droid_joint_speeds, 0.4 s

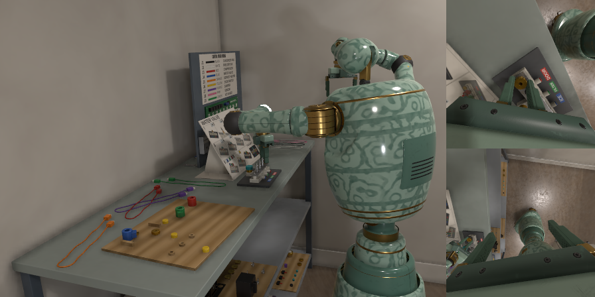R joints 139 50 -95 107 -108 135 -135, 408 -237 332, 0 0 -100, -57 -82 0, 110. L joints 96 35 -91 98 120 -105 -4, 509 147 66, 0 -2 -100, -98 18 0, 25. Torso joints 285. Base. Camera -853 1180 537, 83 -50 -23, -53 -85 -6

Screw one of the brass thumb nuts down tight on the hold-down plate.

[0.00, 0.00, 0.00, 0.00, 0.00, 0.00, 0.00, 0.00, 0.17, -0.01, -0.22, 0.00, 0.02, 0.20, 1.31, 0.64, 0.000, 0.000, 0.000, 0.000]
